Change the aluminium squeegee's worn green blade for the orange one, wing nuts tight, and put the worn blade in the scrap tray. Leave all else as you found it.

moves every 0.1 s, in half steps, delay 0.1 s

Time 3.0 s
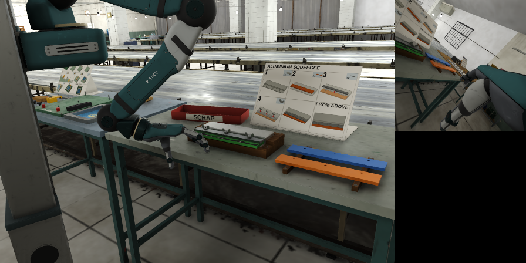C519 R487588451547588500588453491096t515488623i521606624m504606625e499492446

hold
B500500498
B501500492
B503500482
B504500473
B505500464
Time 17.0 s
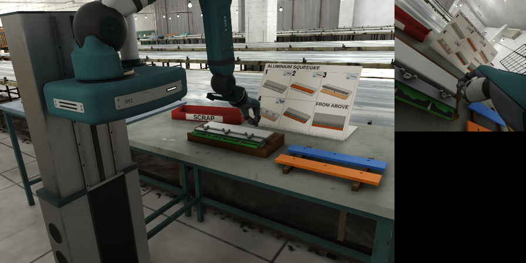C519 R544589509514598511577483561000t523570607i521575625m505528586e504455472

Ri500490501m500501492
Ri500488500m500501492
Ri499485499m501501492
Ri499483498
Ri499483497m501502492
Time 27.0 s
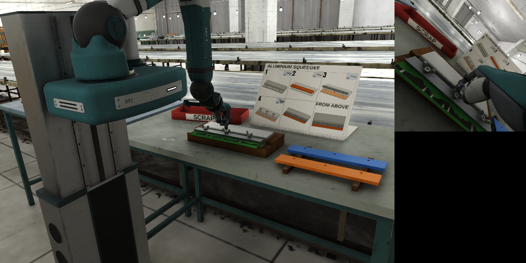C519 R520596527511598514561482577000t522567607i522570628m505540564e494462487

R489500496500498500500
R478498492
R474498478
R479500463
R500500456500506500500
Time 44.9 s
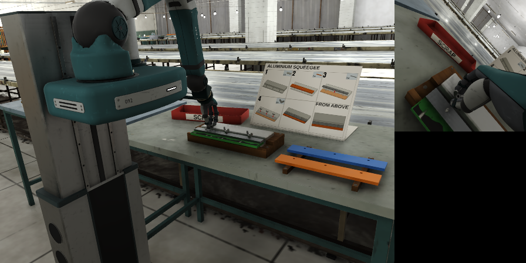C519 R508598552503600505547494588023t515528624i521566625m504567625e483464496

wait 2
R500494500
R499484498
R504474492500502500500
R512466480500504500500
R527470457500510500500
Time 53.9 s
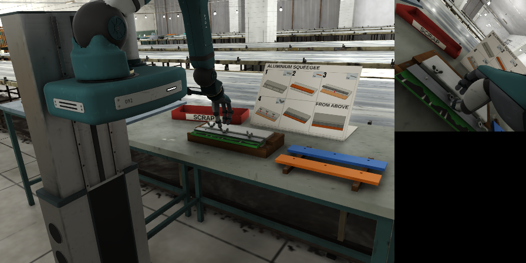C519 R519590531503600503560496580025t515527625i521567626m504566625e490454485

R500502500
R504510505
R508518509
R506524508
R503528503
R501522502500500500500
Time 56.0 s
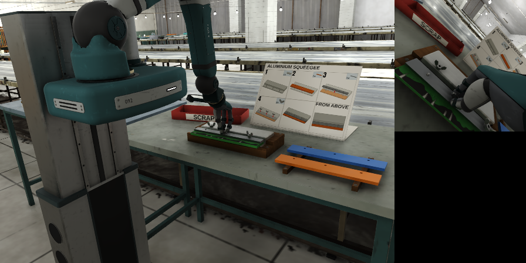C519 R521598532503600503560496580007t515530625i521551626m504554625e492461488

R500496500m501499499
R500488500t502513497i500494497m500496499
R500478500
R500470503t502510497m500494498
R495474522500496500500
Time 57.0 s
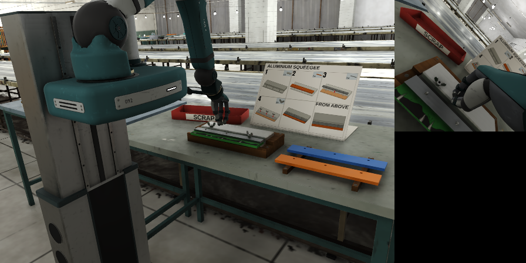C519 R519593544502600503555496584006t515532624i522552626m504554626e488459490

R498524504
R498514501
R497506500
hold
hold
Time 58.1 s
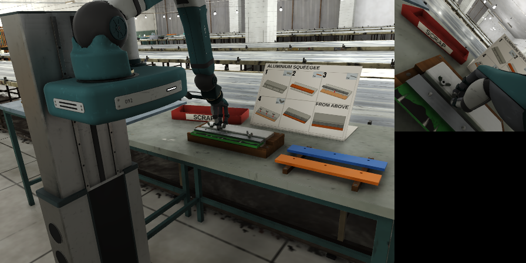C519 R518597544502600503554496584011t515530624i522554626m504556626e489462492

Rt500494500i500513500m500511500
Rt501500500i499508500
Rt500503500m500502500
Rt500503500
hold
R500494500
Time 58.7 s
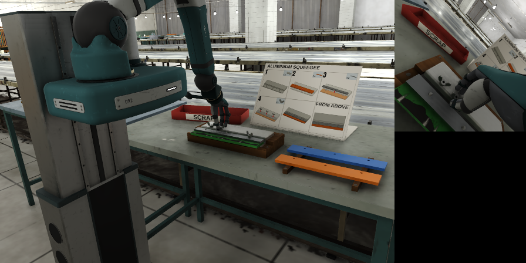C519 R518597544502600503554496584024t515527625i521566626m504567626e489462492

R500484500
R505474491500502500500
R515466480500506500500
R531472459500510500500
R550486435502516499500
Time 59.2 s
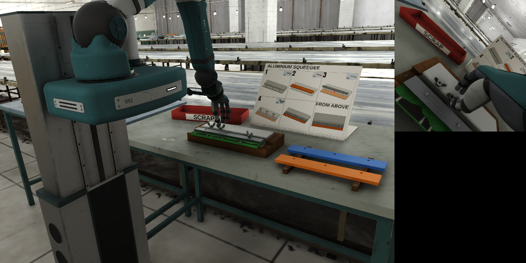C519 R520591541502600504557496582024t515527625i521566626m504567626e489457487

R561496421502520499500
R566500417502522499500
R563500419500522500500
R558500426500520500500
R548500439499516498500
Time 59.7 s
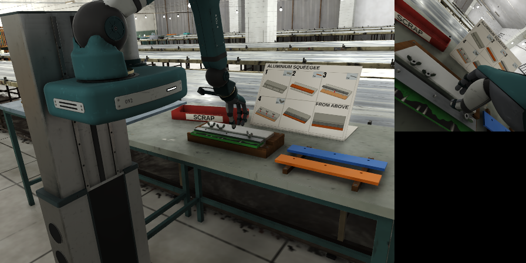C519 R535590522503600504571495570024t515527625i521566626m504567626e499455478

R537500454499512498500
R523500471
hold
hold
hold
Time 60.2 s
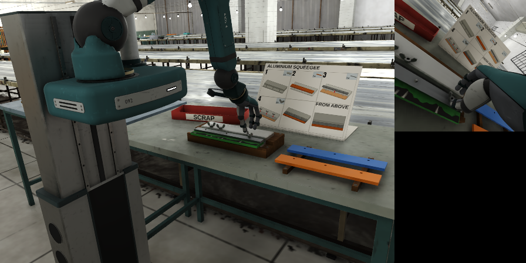C519 R541591513504600503576495565024t515527625i521566626m504567626e502455474

R502510499502502499500
R502520499
R502526499
R500526500
R500520500500500500500
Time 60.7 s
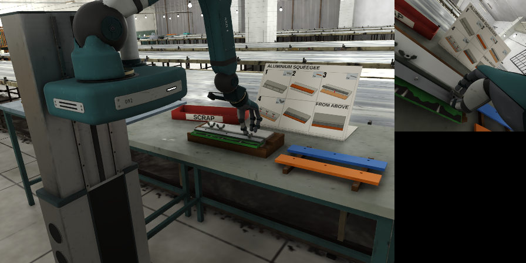C519 R542595513505600504576494565024t515527625i521566626m504567626e504459476

R500514500
hold
hold
R499500498
hold
Rt500505500i500493500m500494500
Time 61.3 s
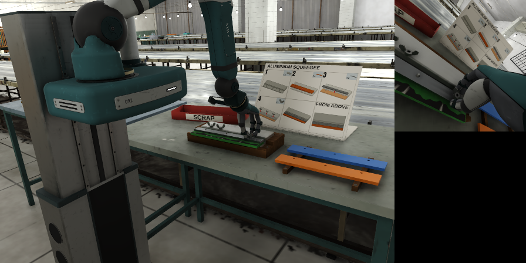C519 R542597513505600504576494565024t515527625i521566626m504567626e504461476

hold
Rt500505500i500492500m500494500
Rt500505500i500492499m500494499
Rt500505500i500492499m500494500
Rt500500499i500498499m500494500
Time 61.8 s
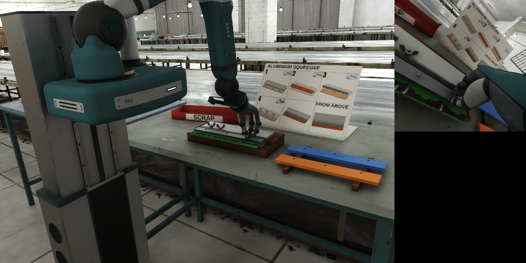C519 R542597513505600504576494565009t515533625i522557626m504557625e504461476

Rm500495500
Rt500504499i499495498m500499499
Rt501510498i499491498m501499499
Rt501512497i499489497m501499498
Rm500498499
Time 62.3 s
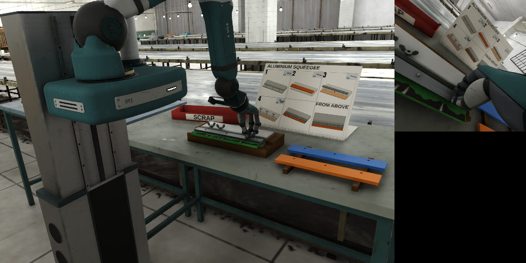C519 R542597513505600504576494565006t515534624i521557626m504555625e504461476

R500498500
R500492500m500497499
R500482500
R501474502
R509472511
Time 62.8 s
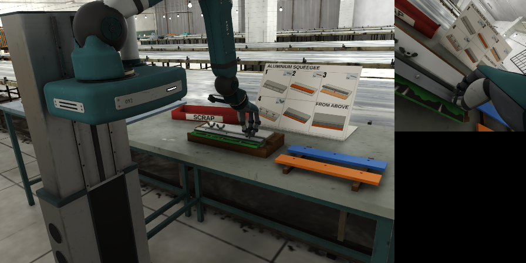C519 R542594513505600504576494565006t515534624i521557626m504555625e503458475

R518478522500498500500
R525492534
R528510537500498500500
R519524526
R508530509
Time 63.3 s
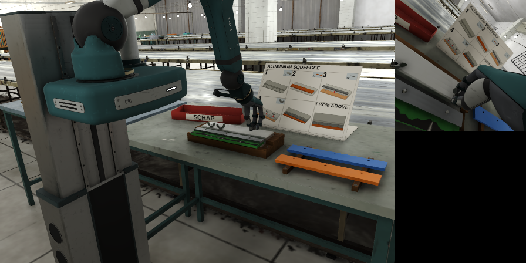C519 R548594520504600504575494566006t515534624i521557626m504555625e504460477

R501524502
R500514500
R500506500
hold
hold
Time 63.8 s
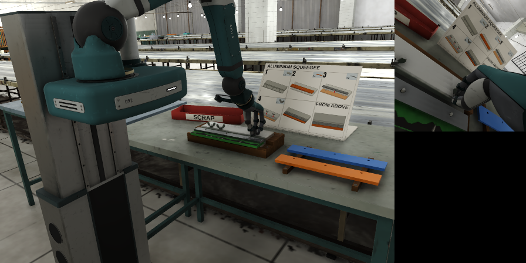C519 R548597521505600504575494566006t515534624i521556626m504554625e505463478

R499502498t501508498i499493497m500498499
Rt500503499i500498499m500499499
R499500498t500499500i500501500m500501500
Rt500497500i500503500m500504500
Rt500495500i500505500m500506500
Rt500491500i500512499m500511500
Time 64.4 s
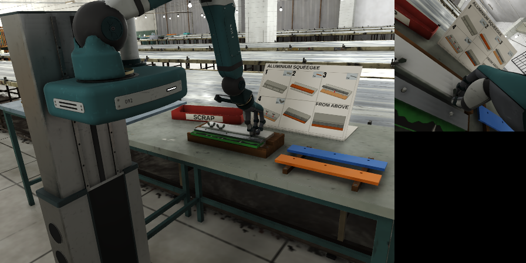C519 R548598521505600504575494566011t515532625i521558626m504557625e505463478

Rt501495500m500508500
Rt501499500i500505499
Ri500499500
hold
R500498500t500501500
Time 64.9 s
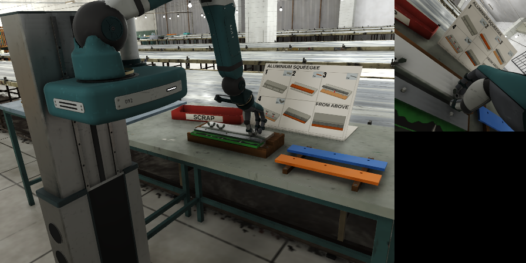C519 R548598521505600504575494566025t515527625i522567625m504566625e505463478

R500490500
R497480500
R483470504500498500500
R465466511502494499500
R438478520503488497500
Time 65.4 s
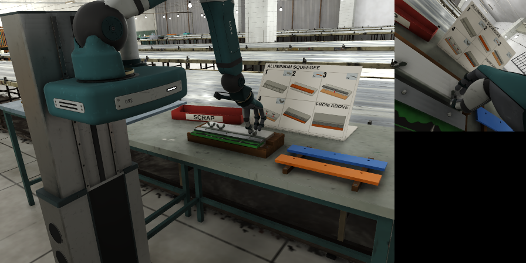C519 R546593521505600504574494567024t515528625i522566625m504566625e502458478

R416494528505484496500
R412502529505482496500
R420502525505484496500
R438502520504488499500
R457502514503492500500
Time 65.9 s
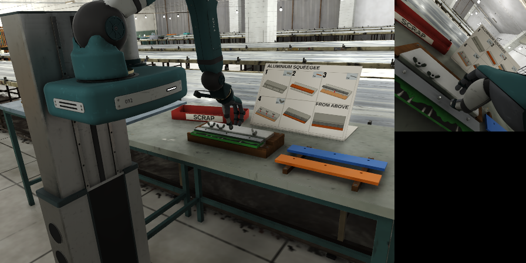C519 R526591528507599509564488576024t515528625i522566625m504566625e494456484

R476502509
hold
hold
hold
hold
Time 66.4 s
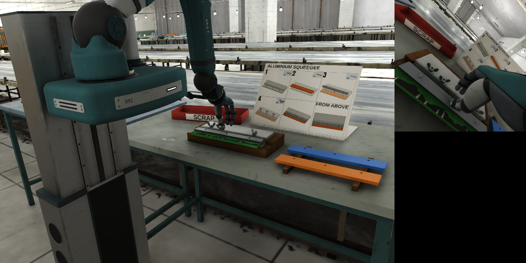C519 R522592529507599510562488577024t515528625i522566625m504566625e492457485

Rt499496501i499506502m500497498
Rt500484502i498518502m501484486
Rt500471501i496530500m501479469
Rt501467498i495531497m502482461
Rt500476496i496521496m501494467
Rt500487497
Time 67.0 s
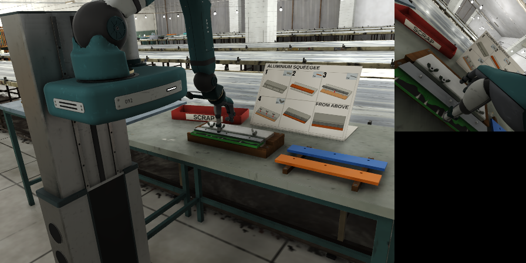C519 R522592530507599510562488577065t515493625i516603625m506543583e492457485

Rm500500492
Rm500500497
Rt500510501i500495501
R500508500t500511501i500489501
R500518500t500513500i500487501
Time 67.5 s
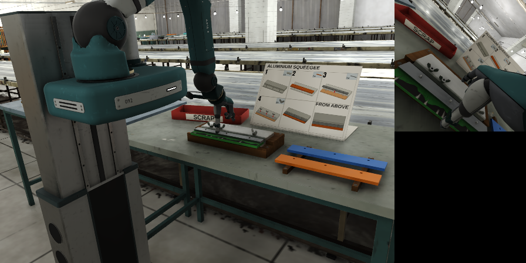C519 R522592530507599510562488577060t515496624i516599625m506544574e492457485

R500524500t500511495i500486494
R499524498t500512488i500487486
R499522498t500512484i500488484
R500518500t501510487i501490489
R500510500t500505497i500498499
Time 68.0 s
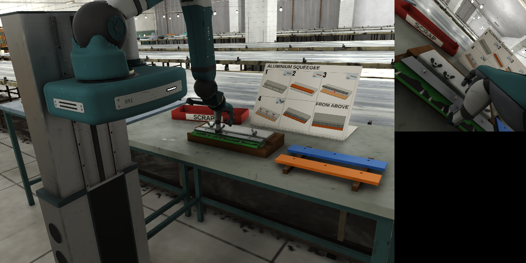C519 R522598530507599510562488577030t516515609i516577609m506544574e494462488

Rt500510499i501492498m500500498
Rt500502498i500496498m501500500
Rt500499497i500500498
Rt501499498i500501500m500500501
R500500500t500504499i501494499m500500499
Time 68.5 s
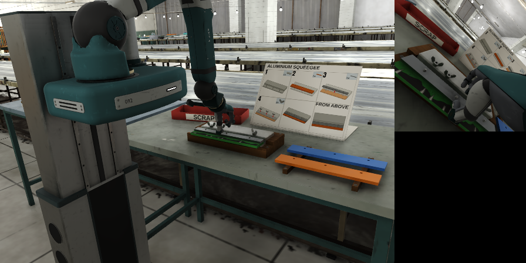C519 R522599530507599510562488577024t516519606i516573608m507543574e494463488

Rt500500501i500498500m499500500
Rt500504500i500496499m500500499
Rt501500500i500503500m500500501
hold
Rt500499500
Ri500501501
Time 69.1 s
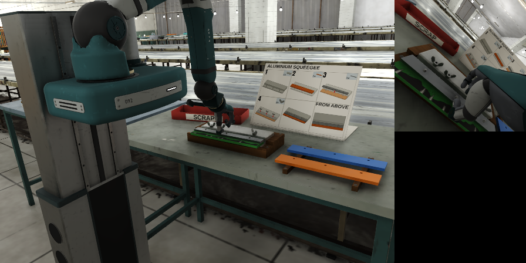C519 R522599530507599510562488577021t517522606i517572607m506543574e494463488

R500504500
R498518501
R497526500
R500522500
R500514500
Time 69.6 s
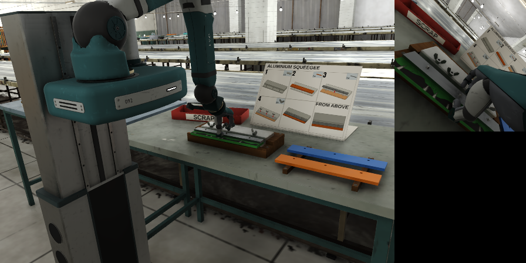C519 R522603530507599510562488577021t517522606i517572608m506543575e495467489

R500506500502500499500
R499502498
hold
hold
Rt500505500i500495500
hold
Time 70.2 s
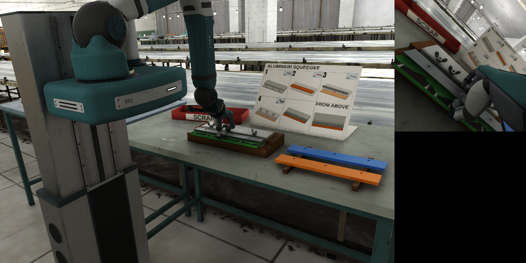C519 R522603530507599511562487577021t517522606i517572608m506543575e495468489

Rt501504500i501495500
Ri501495500
Rt501501500i501495500
Rt500502500i500500499
Rt500501499i500497498m500500499
Ri500496498m500500497
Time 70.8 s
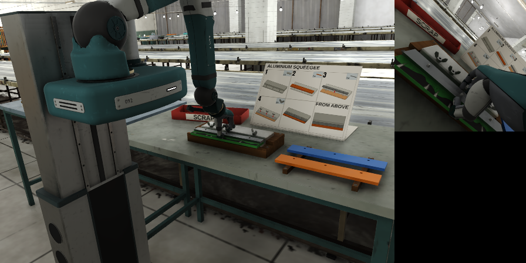C519 R522603530507599510562487577013t517526606i517566608m506544573e495468489

Rt500503498i501494498
Rm500500497
Rt500504498i501494498m500500497
Rt500505498i501493498m500500497
Rm500500497
R500498500t500506497i501492497m500500497
R500494500
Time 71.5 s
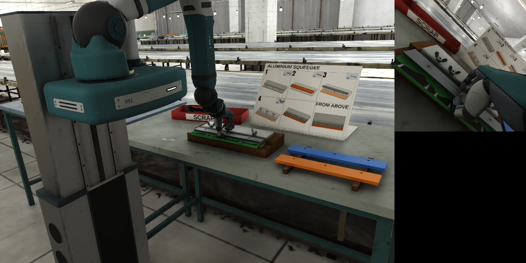C519 R522603530507599511562487577013t517527607i518566608m506544568e495467489

R500486500t500507497i501491496m500501498
R500478500
R500472500t500509496i502489495m500501498
R500468500
R500466500
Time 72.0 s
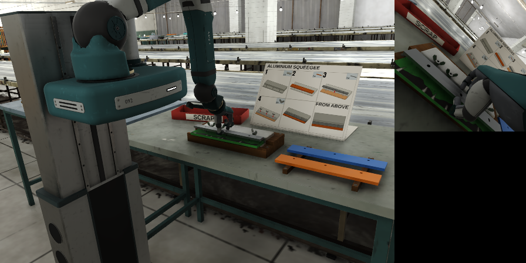C519 R522599530507599511562487577013t517527607i517565608m506545565e494462488

R500466497t500510495i502488494m500500499
R502470499
R500484500
hold
hold
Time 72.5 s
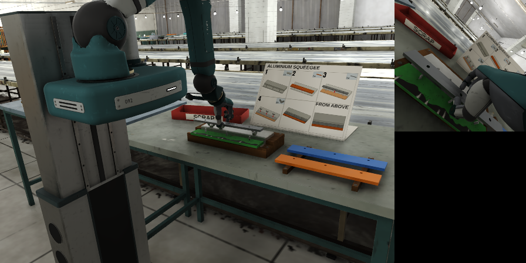C519 R522593530507599511562487577013t517527607i517565608m506545564e492458486

R500498500
R505498506
R522500526
R534502544497498500500
R543502555
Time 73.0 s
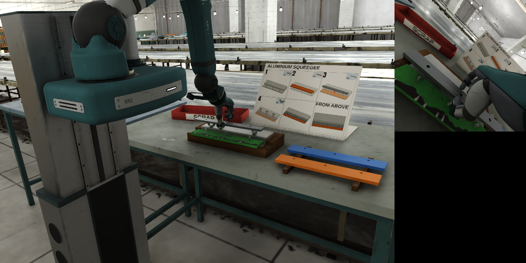C519 R525593533507599510562488577013t517527607i517565608m506545564e493459486

R541508552
R529528535500500500500
R515540518
R505534506
R501518502500500500500
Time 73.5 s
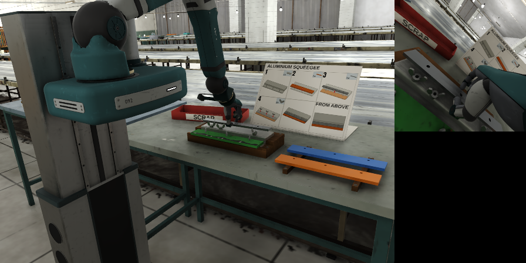C519 R533599543507599509562489578013t517527607i517565608m506545564e496468490

R499506498
hold
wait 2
Rt500506497i501493497m500500499
Rt500501500i500499500m500500499
Rt500498500i500502500m500500501
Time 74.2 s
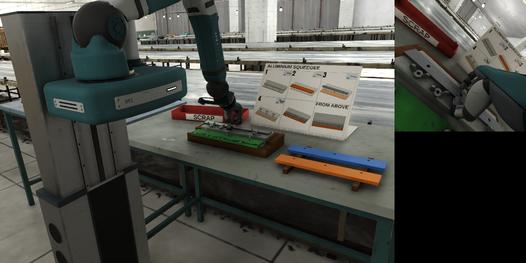C519 R533601543507599509562489578013t517527607i517565608m506545563e496469490

Rt500495501i500504500m500500501
Rt499492501i499508500m500500502
Rt499495499m500499505
Ri499504499m500500506
R500500500t500501499i500501499m500500506
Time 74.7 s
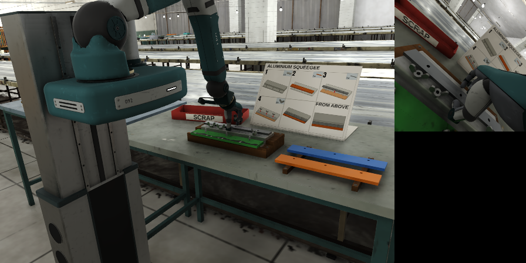C519 R533601543507599509562489578024t516520607i516573608m506544567e496469490

Rm500499505
Rm500499504
hold
hold
R500496500
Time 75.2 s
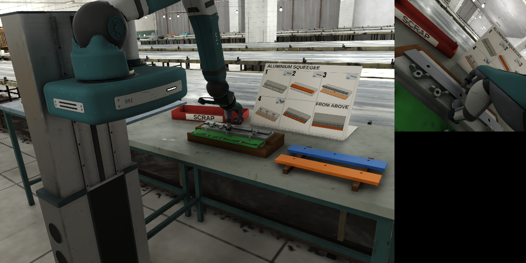C519 R533601543507599509562489578023t517521607i517573607m506543574e496469490

R500486500
R499474498
R499458498
R500450500
R500458500
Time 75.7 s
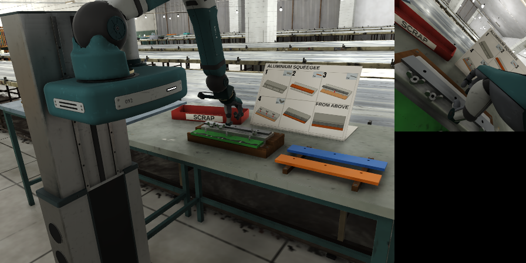C519 R533593543507599509562489578023t517521607i517573607m506543574e494462487

R500474500
R500488500
hold
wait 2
Rt500499502i500502504m500500502
Rt501492511i500511513m499502517
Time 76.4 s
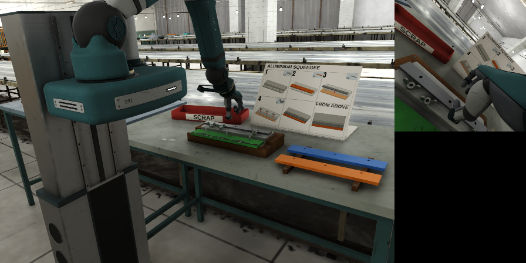C519 R533589543507599509562489578023t517521607i517573608m506543574e493459486

Rt502481517i501523517m498521540
Rt499472513i503524511m498545545
Rt499477506i505518503m499554532
Rt498486499i504509499m500537512
Rm500523501
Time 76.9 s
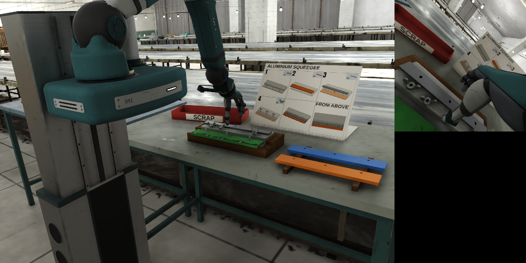C519 R533589543507599509562489578092t517491624i520604625m504591626e493459486

hold
hold
R491502486502500499500t499508501i500494501m500496499
R483504473t499517502i500484502m500488500
R478504467502500499500t500516501i500485501m500488500
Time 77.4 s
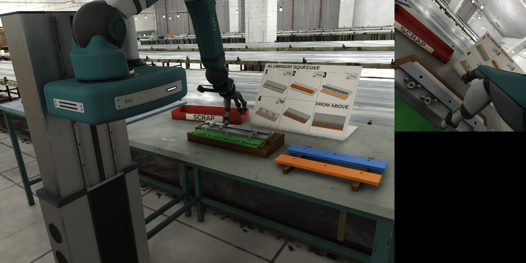C519 R532590541507599509562488578094t515493624i521601625m504603625e493459486

R477504469503500497500t500513500i500488500m500488500
R477504469t500505500i500497500m500489500
R477504469502500499500t500503500i500496500m500495500
R477504469502500499500i500497500m500496500
R477504469503500497500t500508500m500500499
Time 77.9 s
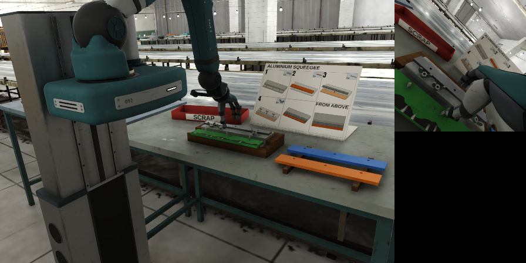C519 R526591533509599511561486578063t515508624i521586626m504587625e493457485

R479504468t500501500m500498500
R480506470502500499500t500507500i500495500m500497500
R482504476502500499500t500497500i500499500m500498500
R486502480
R491502489502500499500
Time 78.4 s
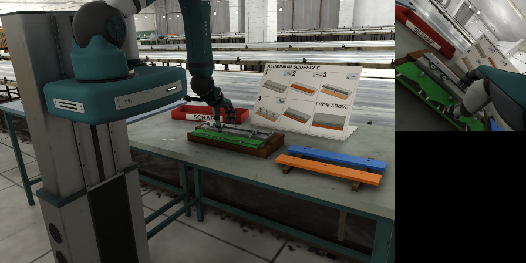C519 R520592526511599513561483577056t515512625i521583626m504584625e493457485

R496502495
hold
hold
R500518500
R500538500501502502500
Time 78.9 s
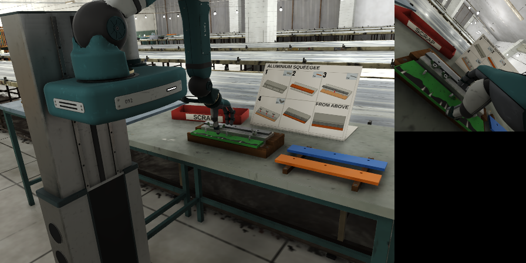C519 R520592525511598514561482577059t515510624i521584626m504584625e493459486

R500542500
R500534500
R500522500
R500512500
R500506500
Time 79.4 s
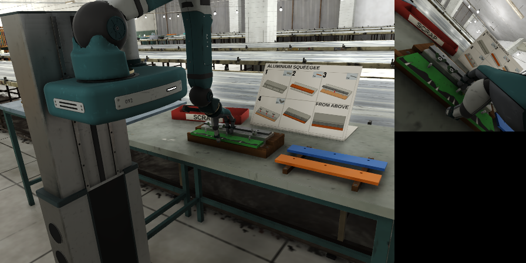C519 R520601525511598514562482577059t515509624i521584626m504584625e496466489

hold
hold
hold
Rt500505500i500495500m500495500
hold
Ri500495500m500495500
